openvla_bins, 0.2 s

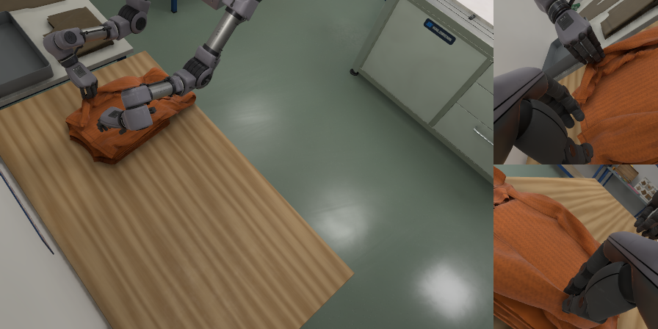R -617 -286 1537, -11 56 82, 81 53 -24, 0, tips 15 37 125, 21 51 126, 5 50 126, -11 47 122, -28 48 110. L -474 -133 1398, -30 45 84, 78 62 -6, 29, tips 15 -25 124, 22 -69 125, 5 -69 125, -13 -69 122, -33 -69 109. Base. Camera 1362, 16 -53 -84

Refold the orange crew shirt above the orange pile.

128 127 127 127 130 128 0 128 128 128 128 128 128 128 128 128 128 128 128 128 128 128 128 128 128 128 128 128 75 128 128 128 128 128 128 128 128 128 128 128 128 128 128 128 128 128 128
